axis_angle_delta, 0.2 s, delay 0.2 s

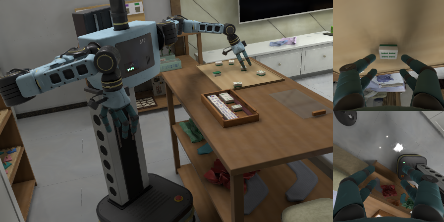R 373 -328 189, 0 0 -100, -100 -1 -1, 56, tips 19 -36 131, 19 36 131, -19 36 131, -19 -36 131. L 180 756 49, 34 25 -91, -60 80 0, 52, tips 18 34 131, 19 -34 131, -19 -34 131, -19 34 131. Base. Camera 1112 -862 648, -64 64 -42, 74 67 -11

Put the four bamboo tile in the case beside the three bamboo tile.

right position: 0.0 0.0 0.0; thumb: 0.0 0.0 0.0; index: 0.0 -0.1 0.0; middle: 0.0 0.0 0.0; ring: 0.0 0.0 0.0
left position: 0.0 -0.1 -1.2; gripper: 4.8; thumb: 0.0 -0.2 0.0; index: 0.0 0.2 0.0; middle: 0.0 0.2 0.1; ring: 0.0 -0.2 0.0
base: 0.0 0.0 0.0
